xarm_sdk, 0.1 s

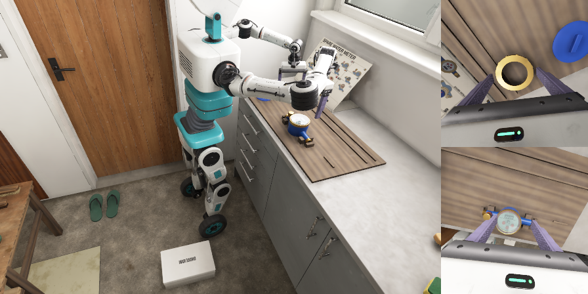R 409 -351 1059, 1 0 -100, -6 -100 0, 95. L 570 -17 958, 9 -2 -100, -84 53 -8, 120. Base. Camera -406 -1061 1719, 33 66 -67, 90 -43 2
right.set_servo_cartesian([409.4, -350.8, 1059.1, 180.0, -0.3, -3.3])
right.set_gripper_position(631)
left.set_servo_cartesian([570.4, -17.3, 958.0, -175.3, 1.9, -121.9])
left.set_gripper_position(800)
base.move(0.0, 0.0, 0.0)

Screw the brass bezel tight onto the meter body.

right.set_servo_cartesian([409.5, -350.9, 1059.1, 180.0, -0.3, -3.3])
left.set_servo_cartesian([571.6, -17.2, 946.7, -175.2, 2.0, -122.0])
